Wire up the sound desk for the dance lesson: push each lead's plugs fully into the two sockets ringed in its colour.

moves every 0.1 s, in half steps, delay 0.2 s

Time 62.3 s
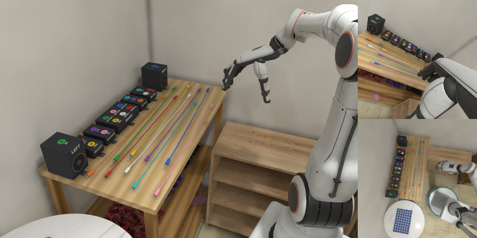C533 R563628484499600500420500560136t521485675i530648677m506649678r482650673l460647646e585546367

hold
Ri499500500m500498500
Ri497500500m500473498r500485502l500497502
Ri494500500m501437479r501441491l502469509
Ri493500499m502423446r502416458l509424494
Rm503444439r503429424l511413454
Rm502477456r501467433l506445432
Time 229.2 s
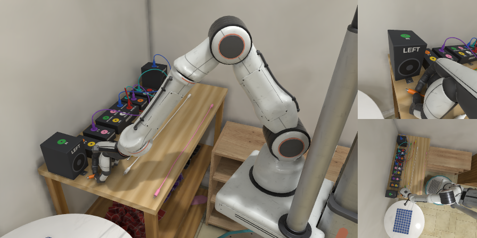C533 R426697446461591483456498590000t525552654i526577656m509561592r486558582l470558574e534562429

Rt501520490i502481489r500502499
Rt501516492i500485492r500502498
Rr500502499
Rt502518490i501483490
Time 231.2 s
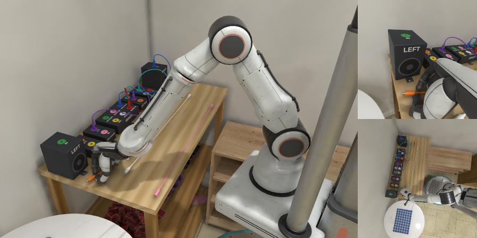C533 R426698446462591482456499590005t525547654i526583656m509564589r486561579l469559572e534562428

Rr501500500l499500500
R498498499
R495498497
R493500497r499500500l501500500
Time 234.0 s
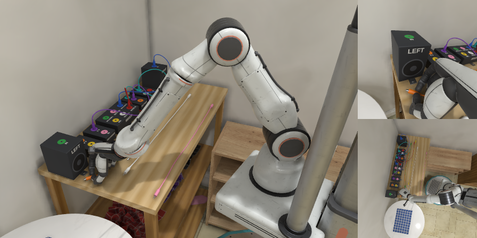C533 R423697445462591482456499590000t525552654i526577656m509562592r486558582l470558574e533563428

R512492499500482502500r500502499
R516492496500472502500t501510495i502491495r500502499
R515494494500470498500t501512494i502489494
R510496498500482498500t502514493i503487493
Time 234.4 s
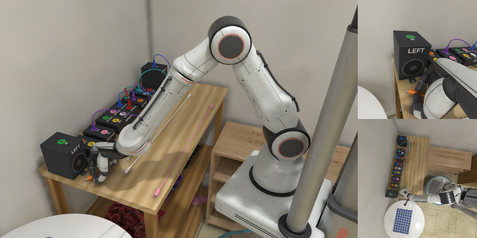C533 R425697444463591480450498586000t525552654i526577656m509564589r486560580l469559572e535561429

R504496501t502516491i503485491
Rt501513493i502488493
Rt500509496i501492496m500501499r499501499l500500499
Rt500508496i501493496m500501500
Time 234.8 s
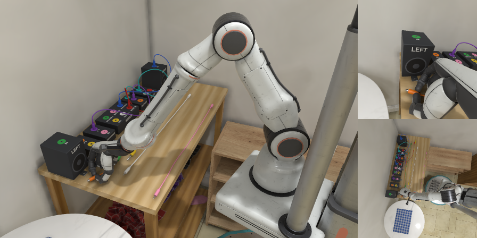C533 R427696443467591475438498578000t526552654i527577656m509564588r486561579l469560572e537560431

hold
Rm500500501l501500501
hold
hold
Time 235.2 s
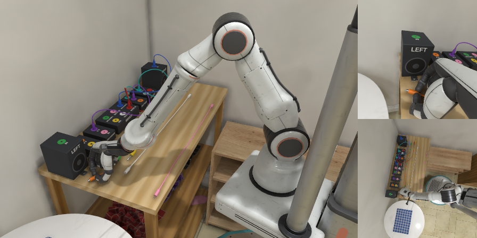C533 R427696443466591475438498578000t525552654i526578656m509565588r485562579l468560571e537560431

R506500499501498498500
R508500498503494495500
R508500500505494495500
R506500501505494495500
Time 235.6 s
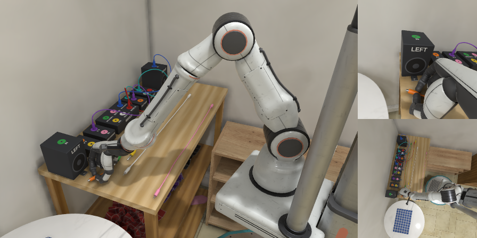C533 R427697443468592476437499578000t525552654i526578656m509564589r485562579l468560572e537560431

hold
R504498499
hold
hold
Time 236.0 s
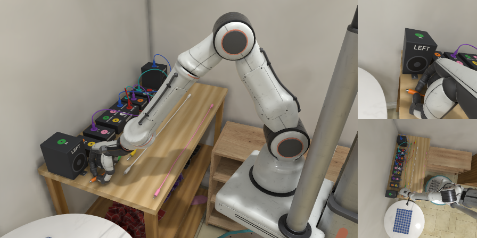C533 R428697443472593477434498575000t525552654i526578656m509564589r485562579l468560572e537560431

R502498501t500506497i501495497
Rt500502499i500498499l500500501
Rt500499500i500501500l500500501
Rt500498500i500501500l501500500
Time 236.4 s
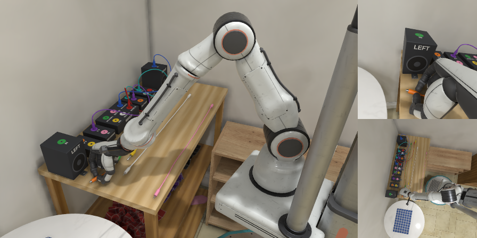C533 R428697443472593477434499575000t525552654i526578656m509564589r485562579l468560572e537560431

Rt500498500i500502500l501500500
Rt500497500i500502500
Rt500496500i499506500m500499503r500499502l500499502
Rt500497500i499506500m500498509r500499505l501497504
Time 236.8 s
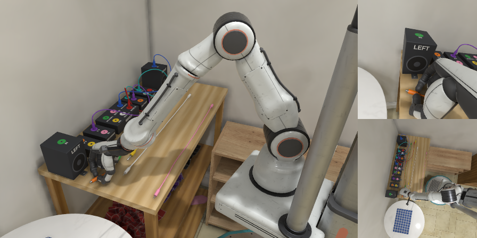C533 R428697443472593477434499575002t525549654i526580656m509565589r485562579l468560572e537560431

Rt500499500m500497510r501497509l502497508
Rm500498511r501495507l501499504
Rm500500507r500498507l501500502
Rm500500503r500498505l500500502
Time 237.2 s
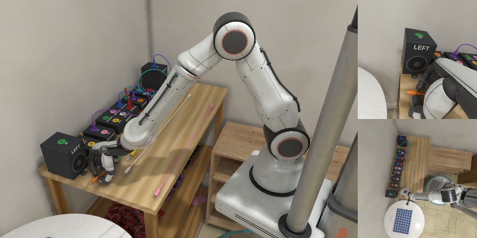C533 R428697443472593477434499575006t525546654i525586657m509562598r486559586l469556578e537560431

Rm500501503r500500503
Rr500500503l500500502
Rl501500502
R502498500l501500502
R499498494l501500502
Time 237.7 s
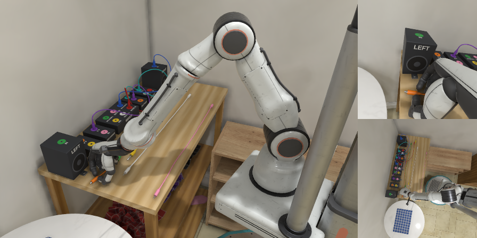C533 R428697443472593477434499575006t525547654i525586657m509562605r486557593l469557581e537560431

R494498491l500500502
R493498489l500499502
R493498489
Rl501499501
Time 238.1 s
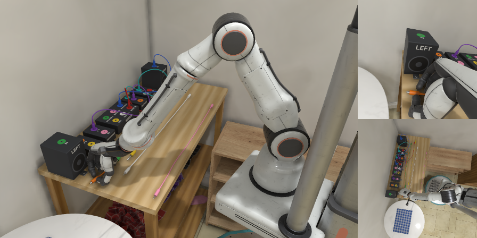C533 R427697442472593477434499575006t525547654i525586657m509562605r486557594l469556583e536560431

R501500498
hold
hold
hold
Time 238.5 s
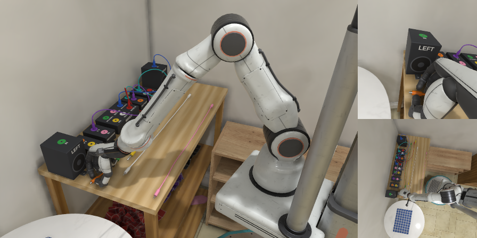C533 R426697441472593477434499575006t525547654i525586656m509562605r486557594l470555585e536561430

Rt500505500i501495500
hold
Ri500495500
Rt499503500i500495500
Rt500498500i500499499
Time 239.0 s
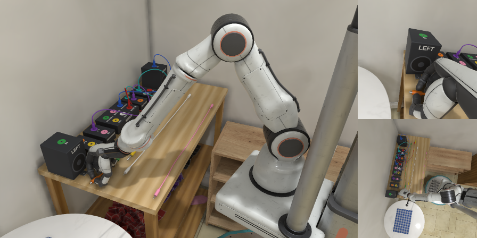C533 R426697440472593477434499575000t525551654i526582657m509562605r486557594l470555585e536561430

Rt501506497i502493496m500500498r500500498l500500498
Rt502514493i503486492m500499495r500500496l501500496
Rt502519490i503483490r500500496
Rm500500495r500500496l501501496
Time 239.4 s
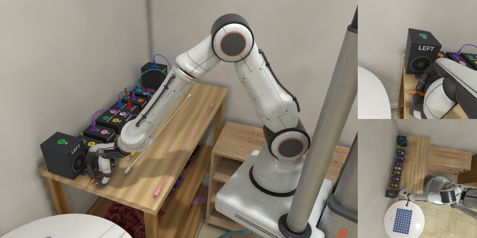C533 R426698440472593477434499575000t525552654i527579655m509562604r486557593l470555584e536561430

Rt501515493i503487493m500500495r500500496l501501496
Rt500510496i502491496r500501496
Rt500507497i501493497m500500496r500501496l500501497
Rm500500496r500501496l500501497
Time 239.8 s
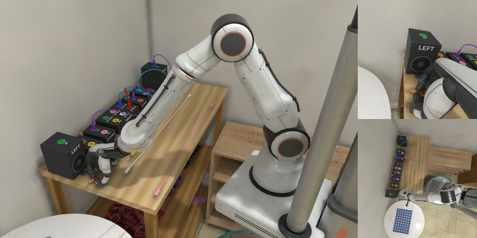C533 R426698440472593477434499575000t526553654i527579655m509562597r486557587l470556578e536561430

Rm500500496r500501496l500501497
R502488501m500501496r500501496l500501497
R504474501
R518458498498498500500m500502498r499502498l500501498
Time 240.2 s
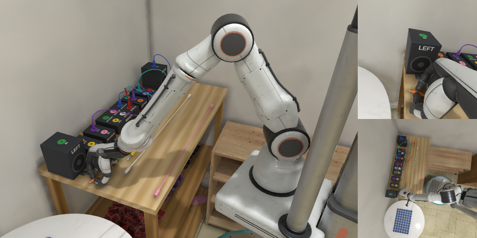C533 R426697440472593477434499575000t525553654i526579656m509561592r486558582l470558575e536561430

R540450495498496499500
R564446491495490497500
R587450486491482496500t501510495i502490495m500501499r500502499l500501500
R583454485489472496500t501512494i502489494
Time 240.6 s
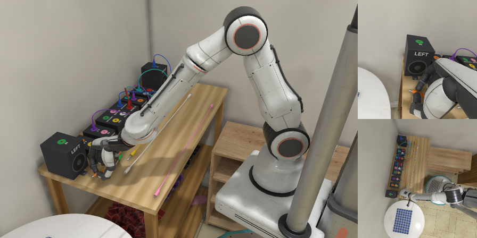C533 R432688440472593475433500574000t525553654i526579656m509564590r486560580l469559572e543556430

R561454488489460496500t501514493i502487493
R521454501491452498500t502516492i503485492
R486452520494448501500t502518491i504483491
R462450540499446506500t502518490i504482490
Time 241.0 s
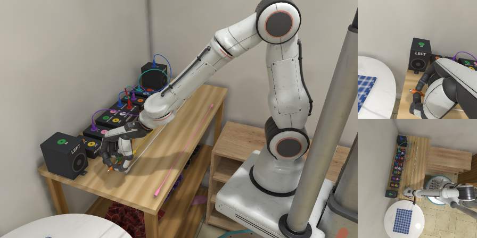C533 R446677436481591464418505556000t525553654i526579656m509564589r486561579l469560572e562549431

R452446558505442511500
R454448568510442516500
R460456573516446523500
R463464568521452530500
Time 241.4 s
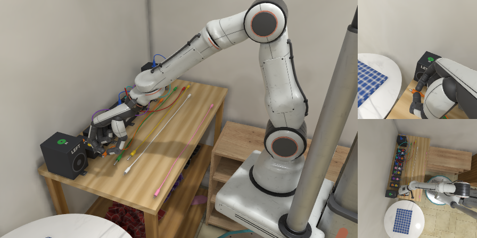C533 R438667445492592461402499518000t525554654i526579656m509564589r486561579l469560572e558551437

R465472560527458535500
R468482549531462536500
R467490545533464535500
R469496544535464535500
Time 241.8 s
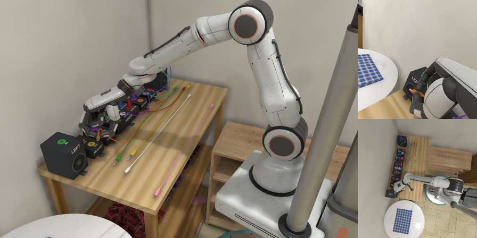C533 R430660458483595474404478481000t525554654i526579656m509564589r486561579l469560572e550555445

R471500542536464533500
R473504543536464533500
R474510545536462533500
R478516548534462533500
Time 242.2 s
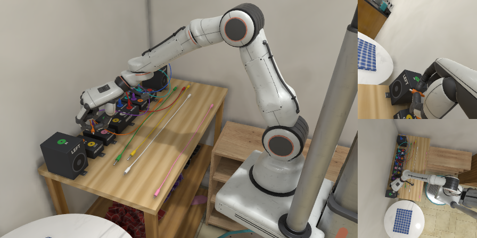C533 R421659469464593493421466449000t525554654i526579656m509564589r486561579l469560572e546558450

R483518551531462536500
R485516549529464538500
R485516549530466542500
R480516539530468542500
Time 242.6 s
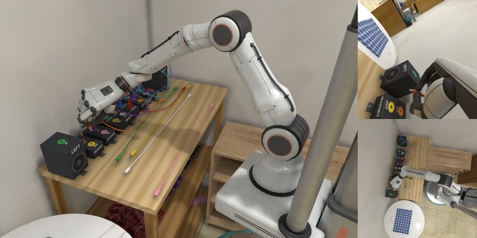C533 R415662480442582502449466421000t525554654i526579656m509564589r486561579l469560572e539565457

R476514528532470542500
R473510515533472537500
R472510504532476533500
R473512498530480530500
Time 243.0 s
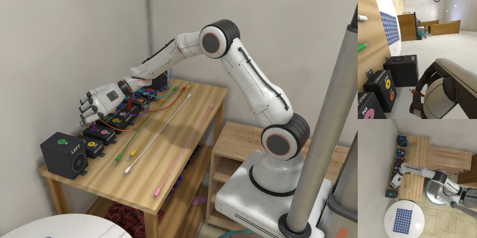C533 R408664487419559502480476405000t525554654i526579656m509564589r486561579l469560572e534573466

R476514493524482525500
R479518490519486520500
R486524491516490515500
R495520495510494508500t502519490i504480489
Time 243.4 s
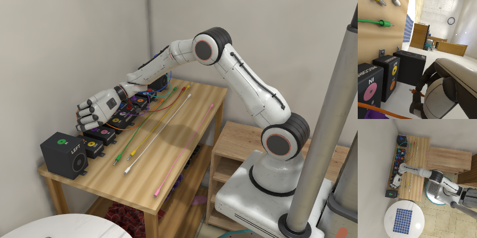C533 R402666487409541499498494400000t525554654i526579656m509564589r486561579l469560572e529580469

R500506498t501515493i503484492r499501499l500500499
R502500500t500511495i502488494m500500498r499501498
Rt500509496i502490495m500500499
hold
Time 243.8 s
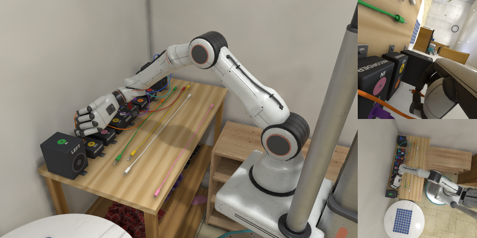C533 R400670486407536498502500400000t525553654i526578657m509564589r486562579l468560572e526583470

R502506500m500500501r500500501
R504518499
R503528497
R503530497
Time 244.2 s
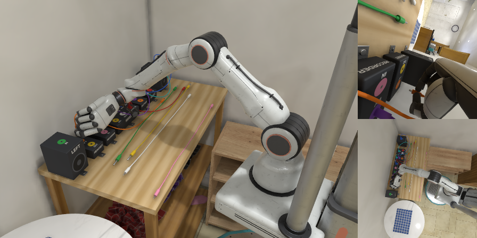C533 R400671485407536498502500400000t525553655i526578657m509564588r485562579l468560571e526584470

R503526497
R504518499
R504510501
R502508501
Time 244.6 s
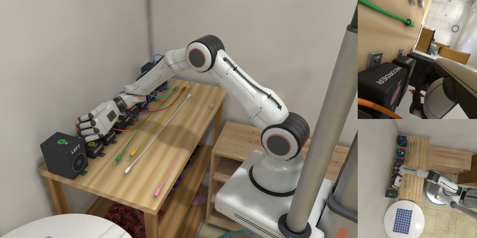C533 R400677485407536498502500400000t525553655i526578657m509564588r486562579l468560571e524587471

R502508500
R502508500
R504506499
R504506499
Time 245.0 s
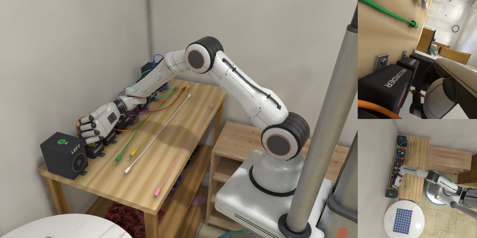C533 R400680485407536498502500400000t525553655i526578657m509564588r486562579l468560571e523588472

Rt501512495i502488494m500500501l501500501
Rt502514493i503486492
Rt502516492i503484491
Rt503518491i504482490
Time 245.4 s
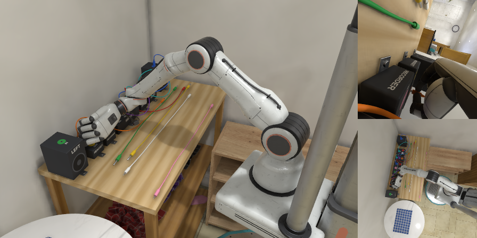C533 R400680485407536498502500400000t524553655i526578657m509564589r486562579l468560572e523589472

Rt503521489i504480487
hold
R502504501t504526485i506475483
R504506501t504527484i505473482
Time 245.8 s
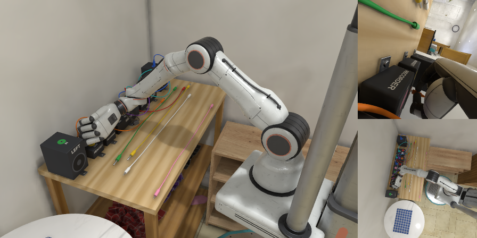C533 R400680485407536498502500400000t524553655i526578657m509564589r485562580l468560572e523589472

R506508501i505473481
R504510501
R504514501
R504518501
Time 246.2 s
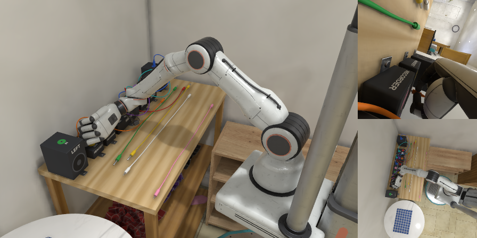C533 R401681485407536498502500400000t524554655i526578657m509564589r485562580l468560572e523589472

R504518501
R504520501
R504522501
hold
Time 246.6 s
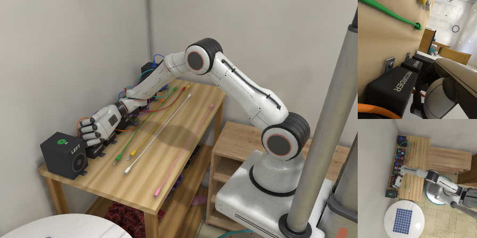C533 R401682485407535498502500400000t524554654i526579657m509564589r485562580l468560572e523590473

hold
R502510500
R501502498
R501498498
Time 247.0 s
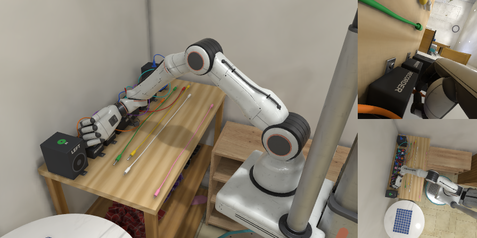C533 R401682485407535498502500400000t523554654i526579657m509564589r485562580l468560572e523590473

R501496498
hold
hold
Rt504524486i505476484m500500499r500500499l501500499
Rt503520489i504480487m500501497r500501497l500501498
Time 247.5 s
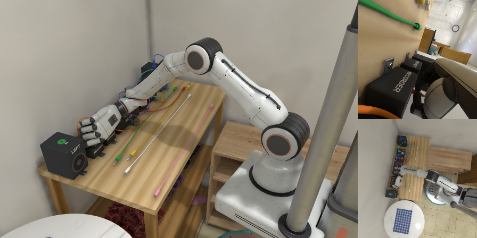C533 R401682485407536498502500400000t524554654i526578657m509564589r485562580l468560572e523589473

R501496496t502516492i503484491
Rt502514493i503485492
Rt502517491i503483490m500499501r500500501l501499501
Rt502520489i503480488m500499502r500499501
Rt503523487i503478485l501499502
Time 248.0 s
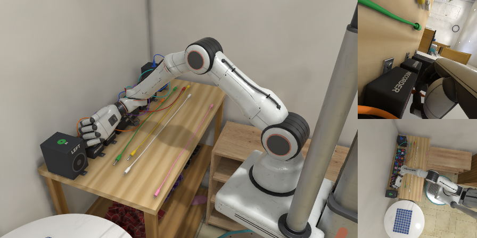C533 R401682485407536498502500400000t524553655i527578657m509565586r486562577l468561570e523589472

Rt502526485i501475483
Rt503521488i502480487
Rt502507497i502492496l500500499
Rt501499500i501500500
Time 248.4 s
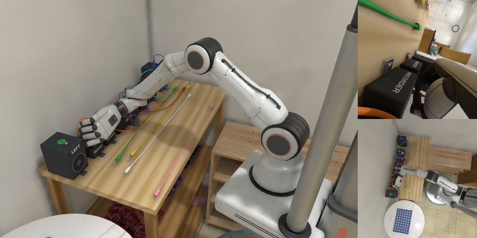C533 R401682485407536498502500400000t524553655i527578658m509564588r486561579l468560572e523589472

R501498498t501498500i501501500
Rt500498500i501503500
Rt500498500i501503500
Rt500495500i500507500m500499502r500499502l501499502
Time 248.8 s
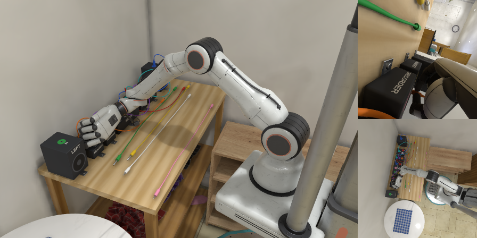C533 R401682485407536498502500400000t525551655i528579658m509564588r486561578l468560571e523589472

Rt500491500i498508499m500499508r500499505l502497507
Ri497506499m500499508r500497510l501498505
Rt500498500m500500508r500499507l501498508
Rt500502500i498500500m499500508r500499503l501499504
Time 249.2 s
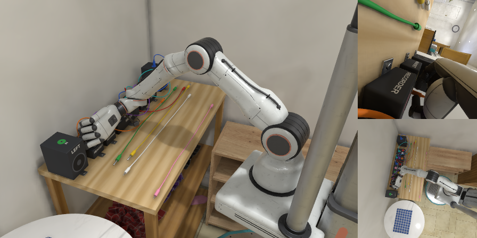C533 R401682485407536498502500400009t525545655i528587657m509563593r486560582l469557575e523589472

Rm499499507r500500503
R506496499m500499506l500500502
R522486497498500500500m500500503r500500503l500500502
R542476494496498499500m500500502r500500503l500500502
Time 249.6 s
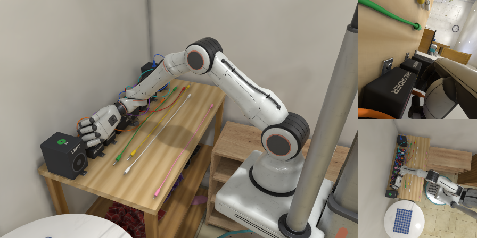C533 R401682485407536498502500400009t525545655i525588657m509562603r486558589l470556580e523589472

R565470487487498497500l501500503
R580470475480496492500r500499502
R595470466471496490500r500499502
R602470462466498487500
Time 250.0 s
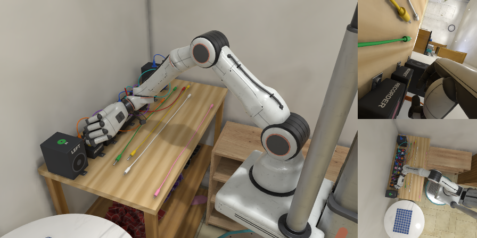C533 R411677482407538495503493400008t525545655i525588657m509562605r486558592l470556583e527583472

R602472460461504482500
R596474463458510477500
R569484478460520470500
R540496495463528465500
